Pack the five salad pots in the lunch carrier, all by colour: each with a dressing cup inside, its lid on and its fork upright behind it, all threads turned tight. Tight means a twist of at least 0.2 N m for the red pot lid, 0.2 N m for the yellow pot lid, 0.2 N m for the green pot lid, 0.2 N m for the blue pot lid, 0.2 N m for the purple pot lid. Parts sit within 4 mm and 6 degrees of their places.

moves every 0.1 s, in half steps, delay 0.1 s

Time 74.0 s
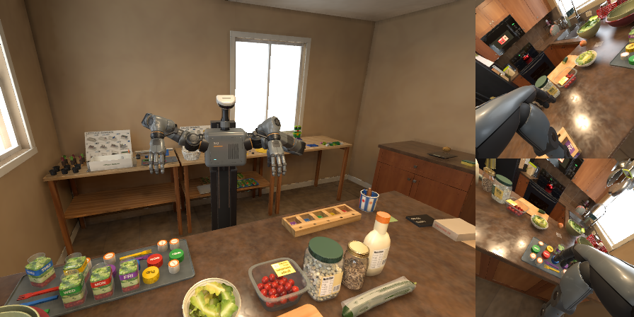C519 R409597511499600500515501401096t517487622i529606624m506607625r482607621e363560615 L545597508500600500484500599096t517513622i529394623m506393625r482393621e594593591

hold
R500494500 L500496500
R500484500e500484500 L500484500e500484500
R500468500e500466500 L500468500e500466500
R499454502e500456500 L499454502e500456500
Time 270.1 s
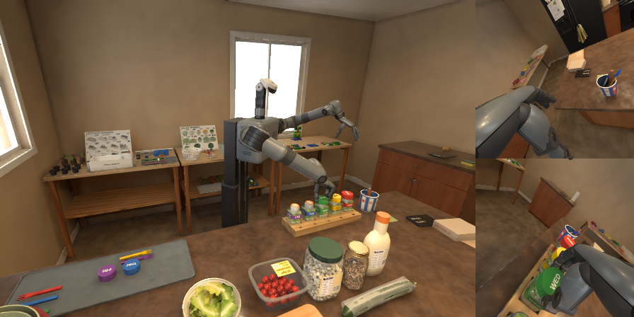C519 R612641516500600501591500541050t517513624i527580625m506579625r486543557e519554474 L683584623500600500414500550096t517513622i529394623m506393625r482393621e611572702

R500500500e481542494
Re480544496
Re484544498
Re484546498
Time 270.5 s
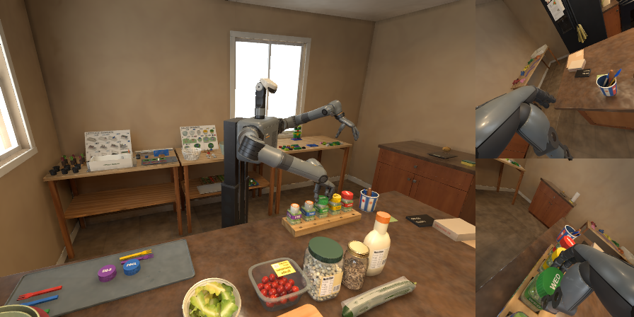C519 R612641516500600501591500541050t517513624i527580625m506579625r486543557e516561473 L683584623500600500414500550096t517513622i529394623m506393625r482393621e611572702

Re485548500 Le501500498
Re486550503
Re485554505
Re484556507
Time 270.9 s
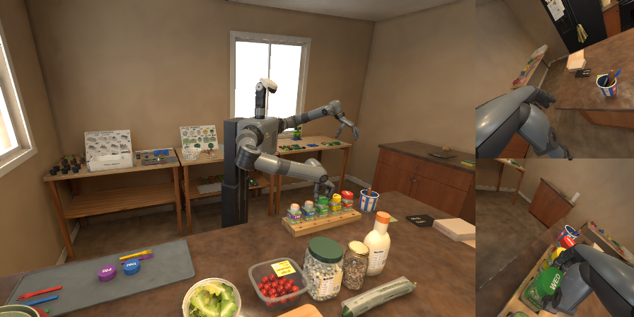C519 R612642516500600501591500541050t517513624i527580625m506579625r486543557e512574474 L683584623500600500414500550096t517513622i529394623m506393625r482393621e611572702

Re485558509
Re487562512
Rt501517498e489568517
Re489572521
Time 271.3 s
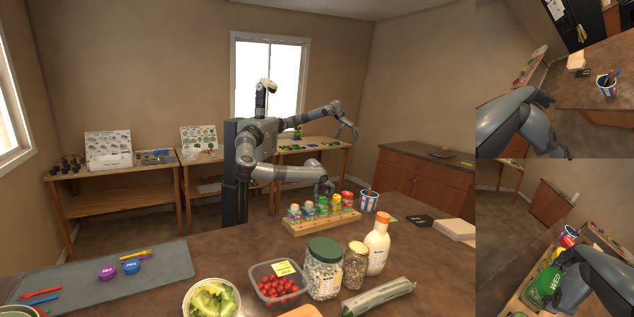C519 R612642516500600501591500541050t517513624i527580625m506579625r486543557e509584475 L683584623500600500414500550096t517513622i529394623m506393625r482393621e611572702

Re492572525
R500500500e495560524
Re497530514
hold
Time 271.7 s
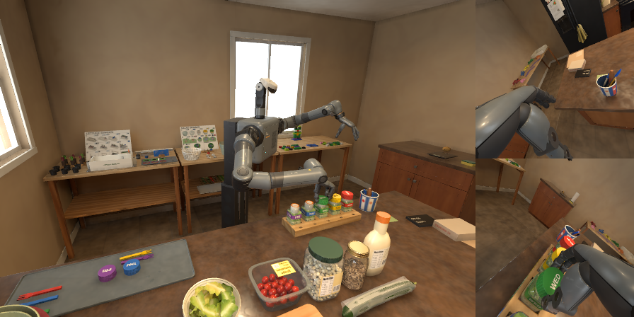C519 R612642516500600501591500541050t517513624i527580625m506579625r486543557e508599481 L683584623500600500414500550096t517513622i529394623m506393625r482393621e611572702

hold
hold
R500498500t501515498
Rt501507500i500496500m500497500
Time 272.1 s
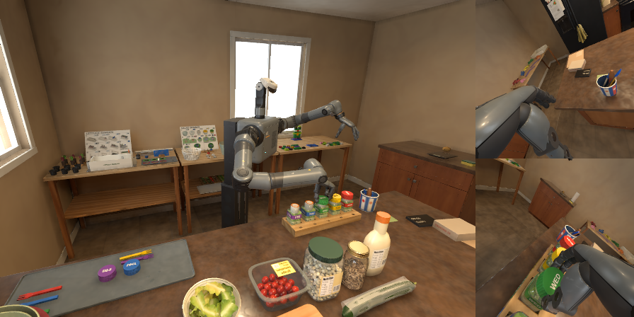C519 R612642516500600500591500541050t517513624i527580625m506579625r486543557e508599481 L683584623500600500414500550096t517513622i529394623m506393625r482393621e611572702

R500492500t500499500i500501500m500501500
R498484499i500501500
R494462493500502500500t500499500i500502500m500502500
R487446479500506500500t500498500i500502500m500502500
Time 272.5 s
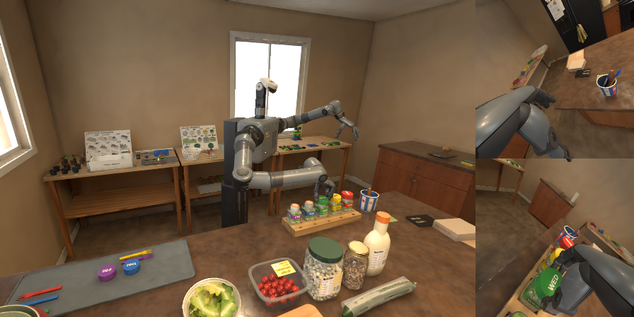C519 R612638515500600501592500540054t516511624i527582625m506581625r486543557e507597480 L683584623500600500414500550096t517513622i529394623m506393625r482393621e611572702

R470454451500514500500t500496500i500504500m500504500
R451476424502520501500t500491500i501509500m500509500r500498504
R437492401502526501500t500488500i501512500m500513500r500499505
R428500386500530500500t500491500r500499505
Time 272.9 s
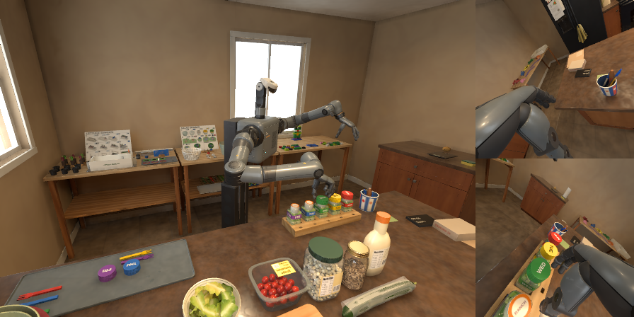C519 R603631500500600501596500527070t516503624i528590625m506590625r487542560e494588479 L683584624500600500414500550096t517513622i529394623m506393625r482393621e611572702

R420504383500530500500r500499505
R414506387500530500500m500501499r500499505e416454531
R409508396499534502500r500499504e417470540
R401510403499536502500e420488547
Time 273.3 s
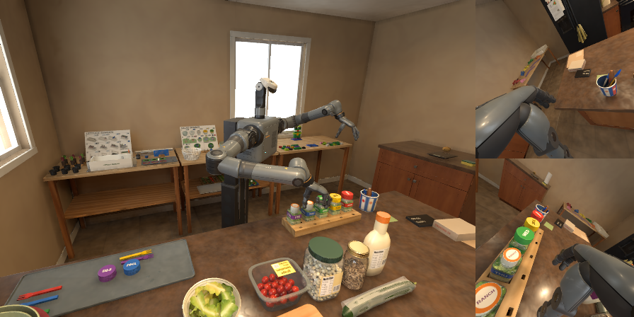C519 R588632479501600501600499507080t516498624i528595625m506595625r487541565e479580483 L683584623500600500414500550096t517513622i529394623m506393625r482393621e611572702

R392510410500536500500e421502556
R385510416499538502500e424518564
R379510427499540502500e431520569
R373510435501542503500
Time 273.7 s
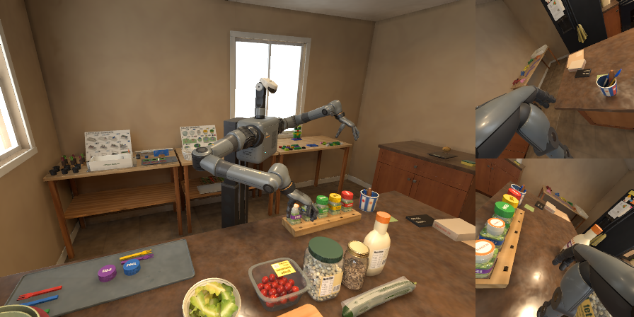C519 R562633458501600501597499477080t516498624i528595625m506595624r487540566e459581498 L683584623500600500414500550096t517513622i529394623m506393625r482393621e611572702

R369512444501544503500
R367510455499544502500e448528585
R364510464499546502500e461560596
R361512471502546501500e478586601
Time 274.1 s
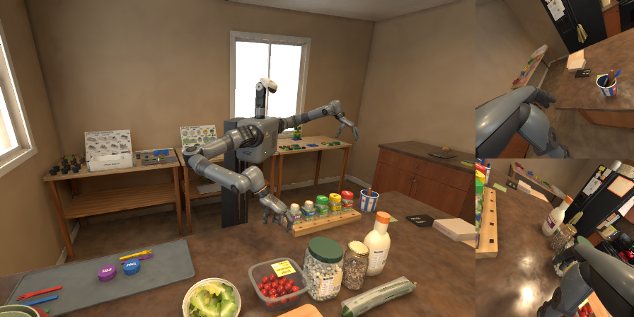C519 R538635448501600500587500451080t516498624i528595625m506595624r487540566e449584511 L683584623500600500414500550096t517513622i529394623m506393625r482393621e611572702

R359514479502546501500e498596601
R360514482501546503500e511586591
R362514485501548503500e517566576
R362514485502546501500e519552560
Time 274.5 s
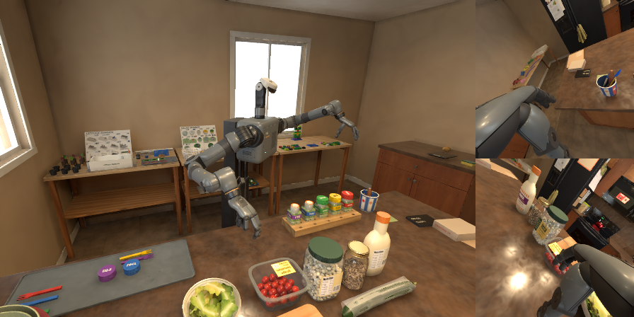C519 R508636443501600500566499425080t516498624i528595625m506595624r487540566e447602532 L683584623500600500414500550096t517513622i529394623m506393625r482393621e611572702

R362514485502544501500e516538545
R362516483502544501500e508518533
R362518483502544501500e513522521
R364522483502542501500e515522511
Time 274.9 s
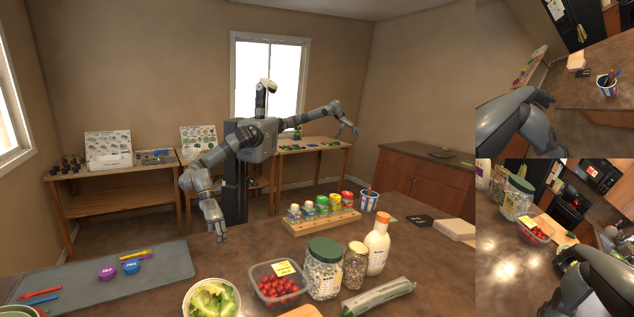C519 R478638438501600500538500407080t516498624i528595625m506595624r487540566e449610542 L683584623500600500414500550096t517513622i529394623m506393625r482393621e611572702

R366530484502538501500e509512504
R367534482502536501500
R367536482502536501500
R367536482502534501500
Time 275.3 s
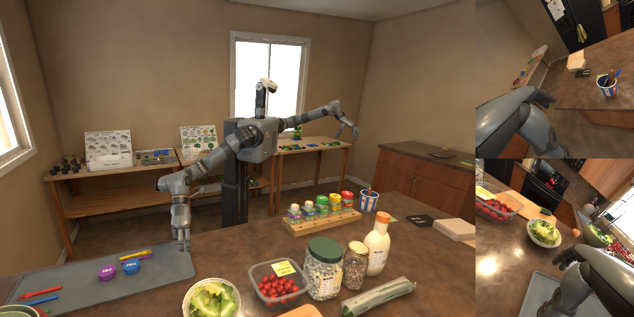C519 R445643433501600501507500400080t516498624i528595625m506595624r487540566e450611542 L683584623500600500414500550096t517513622i529394623m506393625r482393621e611572702

R367536482500532500500
R367538482499532502500
R370538484501530503500
R377538484502528501500
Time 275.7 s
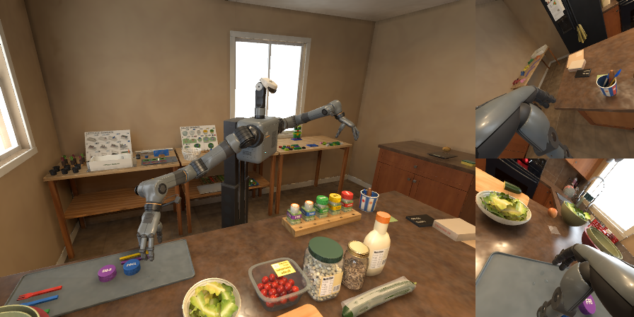C519 R416649429501600500485500401080t516498624i528595625m506595624r487540566e449607534 L683584623500600500414500550096t517513622i529394623m506393625r482393621e611572702

R401540488502522501500
R430542491501516503500
R465530495499510502500
hold
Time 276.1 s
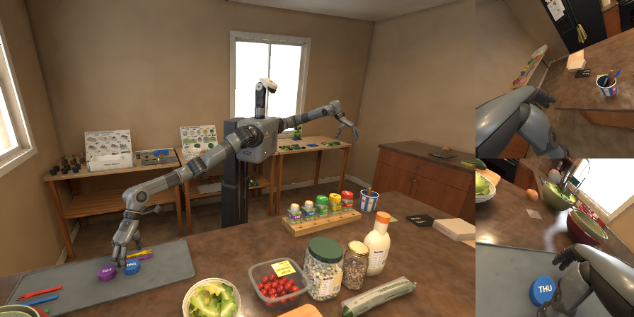C519 R400655426501600500473500404080t516498624i528595625m506595624r487540566e450603524 L683584623500600500414500550096t517513622i529394623m506393625r482393621e611572702

hold
hold
hold
hold
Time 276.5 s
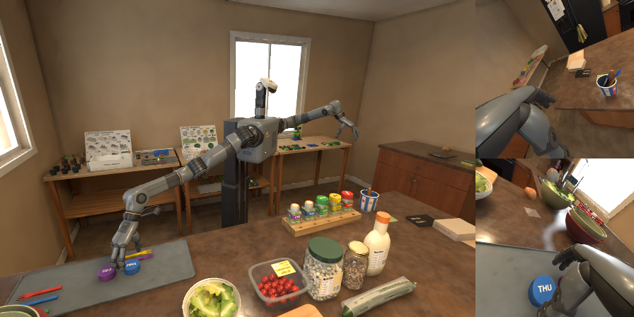C519 R400656427500600500472500404080t516498624i528595625m506595624r487540566e450603524 L683584624500600500414500550096t517513622i529394623m506393625r482393621e611572702

R502504501
R502504501
hold
R500502500
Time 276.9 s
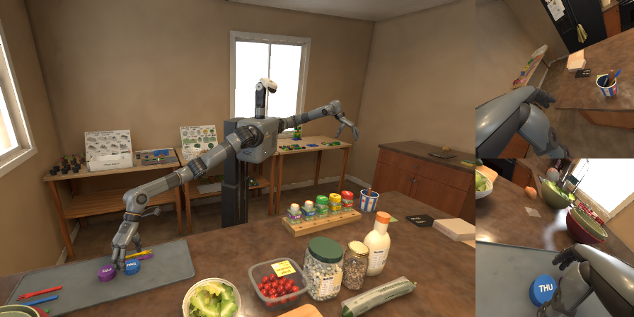C519 R400656427500600500472500404080t516498624i528595625m506595624r487540566e450603525 L683584623500600500414500550096t517513622i529394623m506393625r482393621e611572702

hold
hold
R500516500502500501500t500504500i500496500m500495500
R499530502
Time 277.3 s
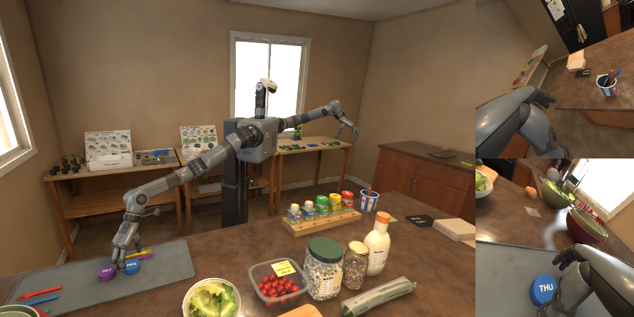C519 R400657426500600500472500404080t516499624i528595625m506595624r487540566e450603524 L683584623500600500414500550096t517513622i529394623m506393625r482393621e611572702

R499536502t500504500i500496500m500495500
R500534500t501500500i500501500m500499500
R500524500t500505500i500498500m500497500r500500499
R500514500t500501500m500499500r500500501
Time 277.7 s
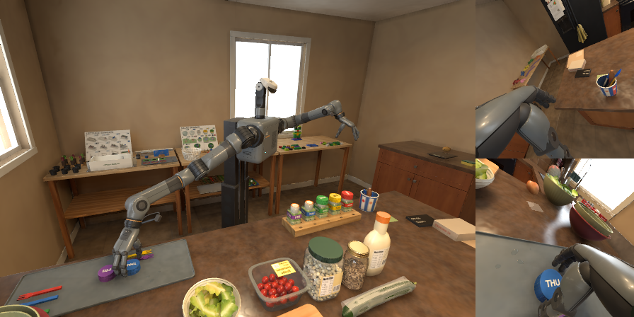C519 R400665427500600501472501404071t517503624i528592625m506589624r487540566e452605522 L683584623500600500414500550096t517513622i529394623m506393625r482393621e611572702

R500508500t500503500i500499500m500498500r500500501
Rt500509500i500496500m500496500r500500498
Rt500500499i500499500m500501500r500500499
Rt500498500r500500501
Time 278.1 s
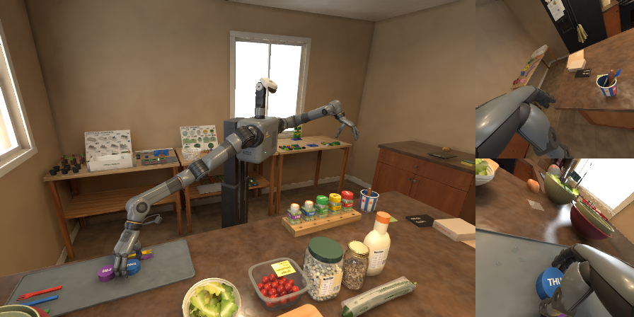C519 R400666427500600501472501404062t517509624i527588625m506586624r487540566e452605522 L683584623500600500414500550096t517513622i529394623m506393625r482393621e611572702

Rr500500501
Rr500500501
R499496502
hold
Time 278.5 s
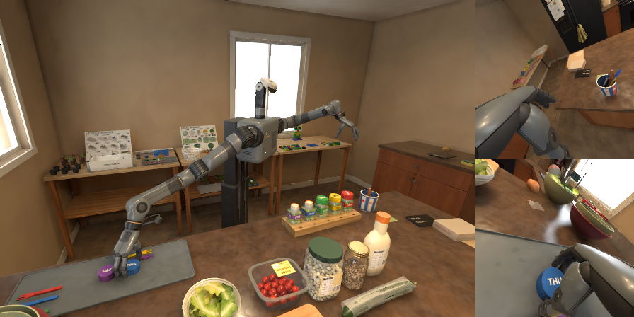C519 R400665427500600501472501404068t517505624i527589625m506589624r487540567e452605522 L683584623500600500414500550096t517513622i529394623m506393625r482393621e611572702

R500498500
hold
hold
Rt500504500i500496500m500495500
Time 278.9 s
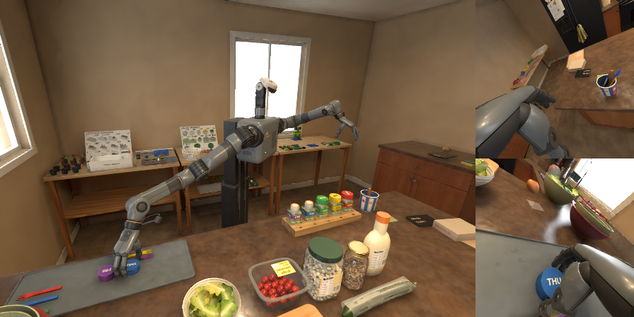C519 R400665427500600501472501404068t517505624i527589625m506589624r487540567e452605522 L683584623500600500414500550096t517513622i529394623m506393625r482393621e611572702

R500498500
Ri500496500m500495500
Rt500504500i500496500m500495500
Ri500496500m500495500
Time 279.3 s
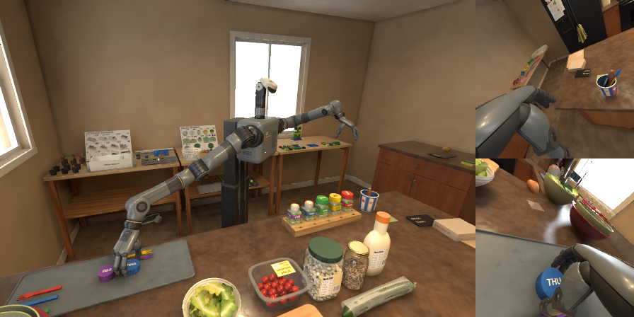C519 R400665427500600501472501404059t517509624i527584625m506583624r487540567e452605522 L683584623500600500414500550096t517513622i529394623m506393625r482393621e611572702

Rt500504500i500495500m500495500
Rt500504500i500495500m500495500
Rt500499500i500495500m500501500
Rt500500499i500499500m500499500
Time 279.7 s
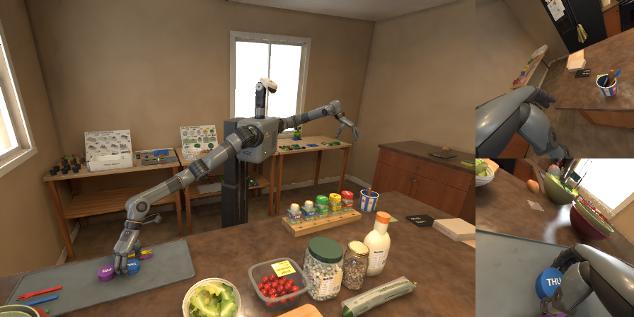C519 R400665427500600501472501404053t517510624i527580625m506579625r487540567e452605522 L683584623500600500414500550096t517513622i529394623m506393625r482393621e611572702

Rt500506500i500498500m500497500r500500499
Rt501514499i500496499m500494499r500500497
Rt501517498i500493499m500493498
R502486501t501516498m500493498r500500497
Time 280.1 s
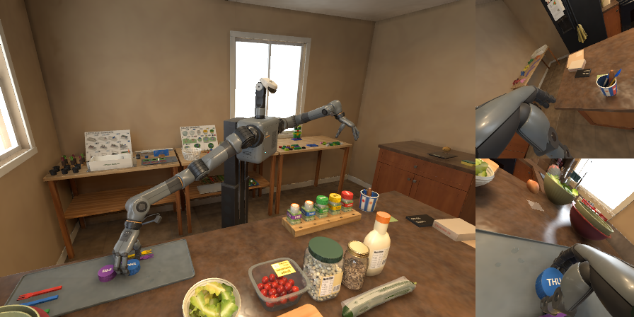C519 R400665427500600501472501404050t517512624i526579625m506579625r487540564e452605522 L683584623500600500414500550096t517513622i529394623m506393625r482393621e611572702

R510456502500498500500t501517498i499491499m500490498r500500497e492502520
R530436506500496500500r500500497
R563436510500492500500r500500497
R598446514500486500500m500491498r500500497
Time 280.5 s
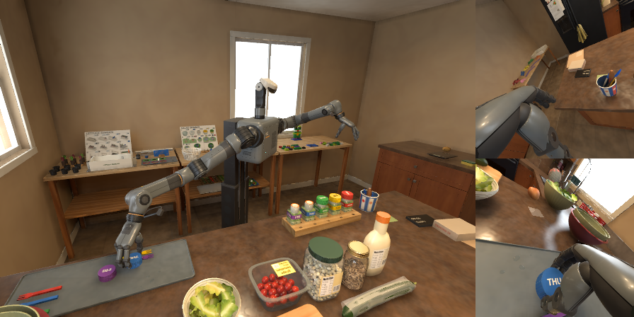C519 R404656427500600501474500403050t517512623i526578625m506578624r487540561e450605527 L683584623500600500414500550096t517513622i529394623m506393625r482393621e611572702

R621452517501484498500
R633456518501482498500r500501497e507524552
R637458519501478498500e522538535
R639458520501476498500e525538523
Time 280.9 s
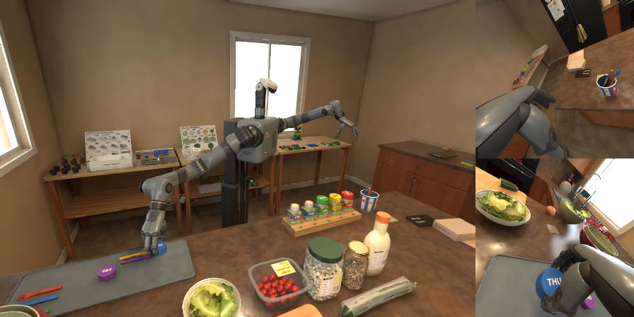C519 R434645432499600500488500401050t517512623i526578625m506578624r487541557e451612541 L683584623500600500414500550096t517513622i529394623m506393625r482393621e611572702

R637458519501478498500r500501499e530538510
R638460517501478498500e530534501
R638458517501478498500e545544486
R637458519501478498500e559554472
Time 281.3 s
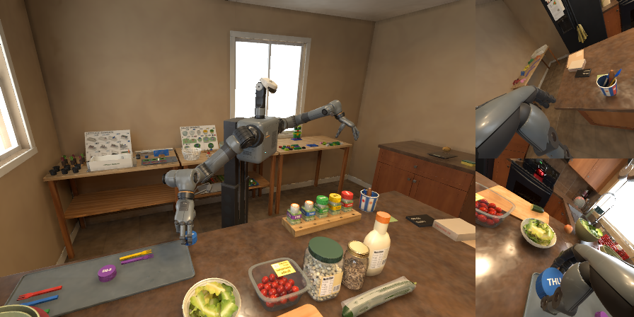C519 R463636437499600500504500400050t517512623i526578625m506578624r487542557e458620542 L683584623500600500414500550096t517513622i529394623m506393625r482393621e611572702

R635458518501480498500e565552464
R626460515501484498500e556538463
R605466513503488499500e552530463
R572476510503492499500e543522470
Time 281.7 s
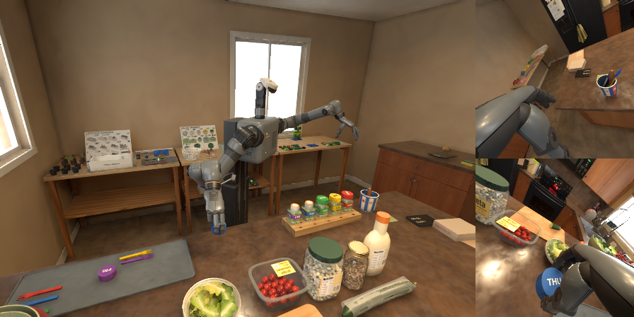C519 R489628441499600500516500401050t517512623i526578625m506578624r487542557e471629536 L683584623500600500414500550096t517513622i529394623m506393625r482393621e611572702

R535490505e523512486
R508498501
hold
hold
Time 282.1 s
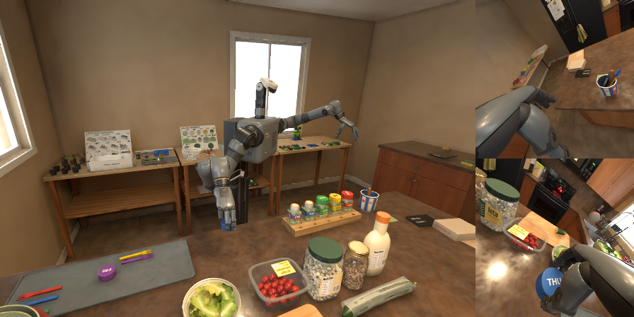C519 R493626442500600501517501401050t517512623i526578625m506578624r487542557e473630534 L683584623500600500414500550096t517513622i529394623m506393625r482393621e611572702

B500500502
B500500509
B500500520
R502500501 L499500502 B500500533
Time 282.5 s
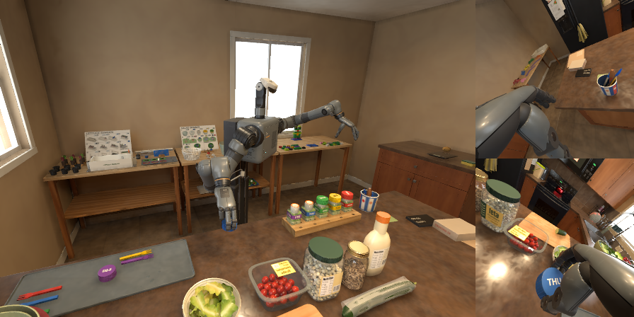C519 R495627441500600501518501402050t517512623i526578625m506578624r487542557e474630533 L683584625500600500413500549096t517513622i529394623m506393625r482393621e610572703

L500500504 B500500544
L500500504 B500500553
R502498501500498500500 B500500560
L499500502 B500500567
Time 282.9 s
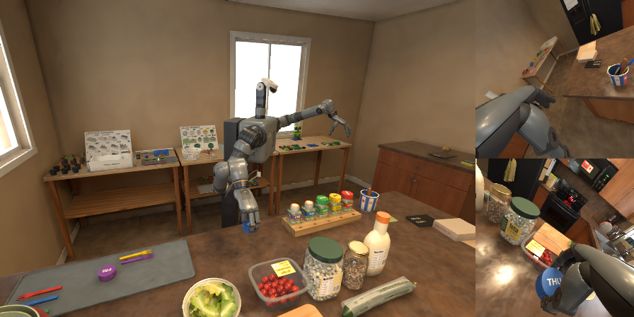C519 R518627439500600501532501405050t517512623i526578625m506578624r487542557e483630528 L679584647500600500407500537096t517513622i529394623m506393625r482393621e598572712

B500500572
R502500501 B500500578
L499500502 B500500581
B500500582
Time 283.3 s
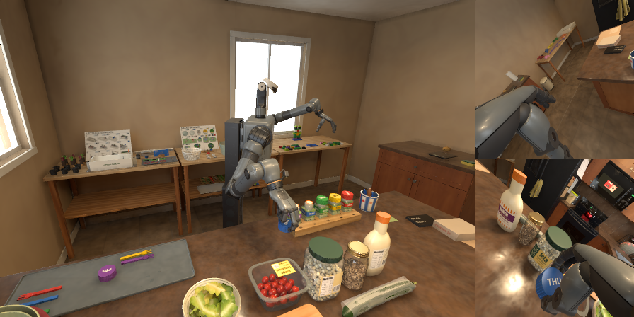C519 R559627442500600501555501416050t517512623i526578625m506578624r487542557e505630519 L663584684500600500401500513096t517513622i529394623m506393625r482393621e566572728

B500500581
R498500499498500499500 B500500579
B500500575
B500500570
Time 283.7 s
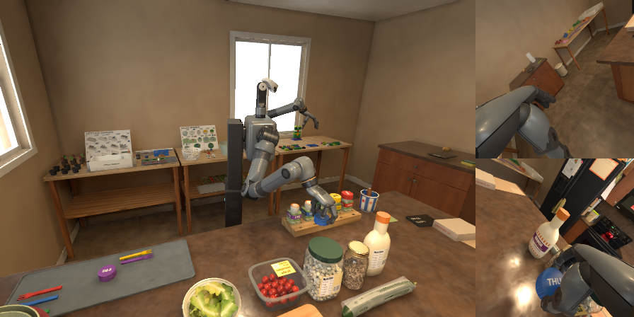C519 R596627455500600500573500431050t517512623i526578625m506578624r487542557e525630518 L641584714500600500401500490096t517513622i529394623m506393625r482393621e536572734

B500500564
B500500556
L501500498 B500500546
R499500497 B500500536
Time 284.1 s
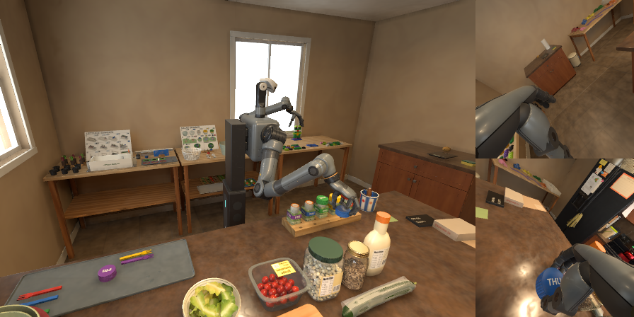C519 R618626468500600500582500443050t517512623i526578625m506578624r487542557e537630518 L622584731500600500403500474096t517513622i529394623m506393625r482393621e518572735

B500500525
R499500497 L502498496 B500500515
R497500497 L503498497 B499500505
B492500501
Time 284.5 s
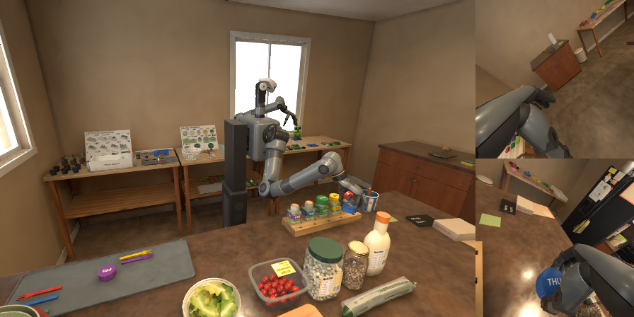C519 R627626474500600500586500449050t517512623i526578625m506578624r487542557e544630520 L614584737500600500405500468096t517513622i529394623m506393625r482393621e507572734

B480500502
B467500505
B456500507
R488496497 B448499509
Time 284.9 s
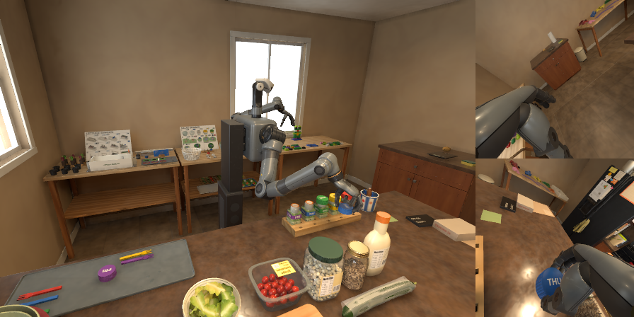C519 R619627472499600500586501450050t517512623i526578625m506578624r487542557e537630517 L605585735499600500406499467096t517513622i529394623m506393625r482393621e499572731

B441499511
B436499511
B434499509
B434499510
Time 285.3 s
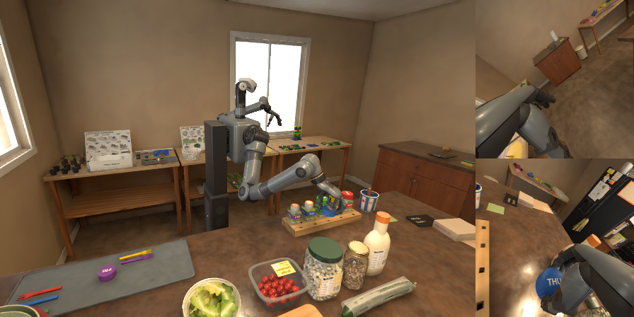C519 R596626465500600500588500453050t517512623i526578625m506578624r487542557e511630507 L571584727500600500407500464096t517513622i529394623m506393625r482393621e465572719

B437499510
B442500508
B448500507
B457500507
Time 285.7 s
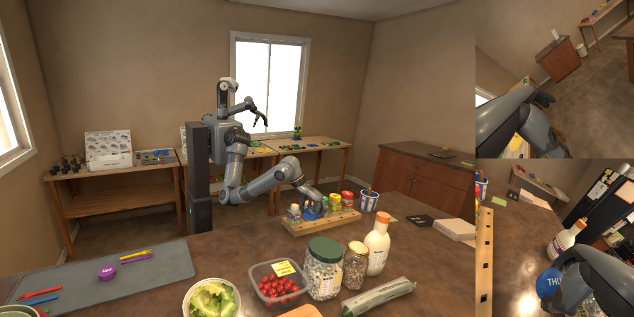C519 R576626459500600500589500455050t517512623i526578625m506578624r487542557e494630500 L546584720500600500408501462096t517513622i529394623m506393625r482393621e444572711

B467500507
B479500504
B491500501
B498500496
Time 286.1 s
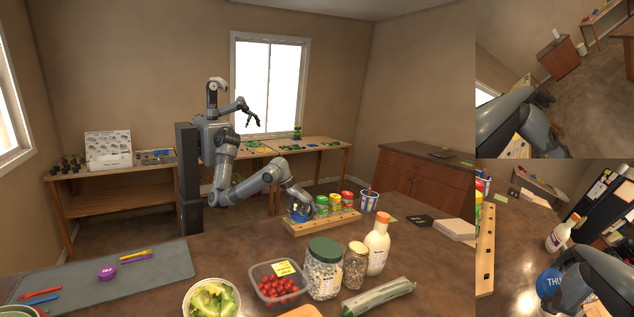C519 R566626455500600500590500456050t517512623i526578625m506578624r487542557e481630495 L532583716501600500408501460096t517513622i529394623m506393625r482393621e427572705

B500500486
B499500473
R495500496500502500500 L499498497 B498500460
L496496494 B498500450
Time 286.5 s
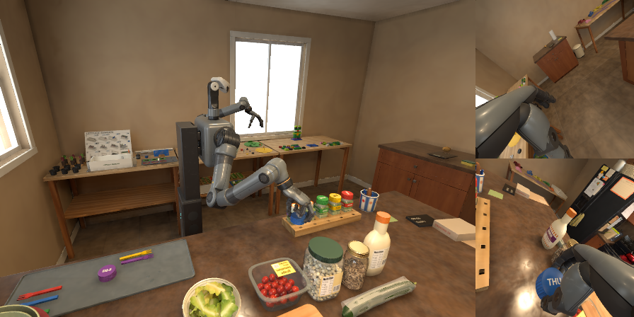C519 R562626450499600500588500452050t517512623i526578625m506578624r487542557e479630494 L541585713500600500406500465096t517513622i529394623m506393625r482393621e432572706

R495500496 B498500441
L503502497 B497500434
R502500501 B497500428
L502500501 B497500424
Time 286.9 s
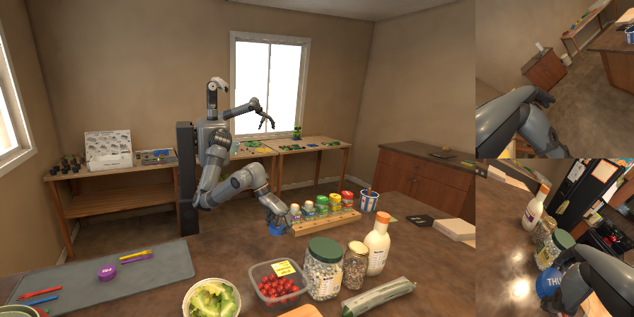C519 R535626433500600500577500436050t517512623i526578625m506578624r487542557e463630491 L562584694500600500402500482096t517513622i529394623m506393625r482393621e453571707

B497500421
B496500419
R498500499 B496500419
B497500421
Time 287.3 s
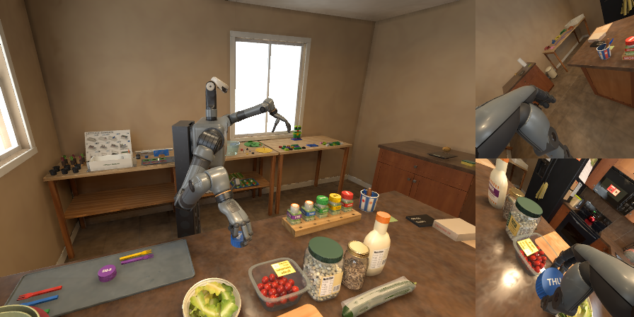C519 R498627417500600500560500420050t517512623i526578625m506578624r487542557e442630491 L585584666500600500400500505096t517513622i529394623m506393625r482393621e481571704

L500500500 B497500425
B497500431
B497500439
B498500448
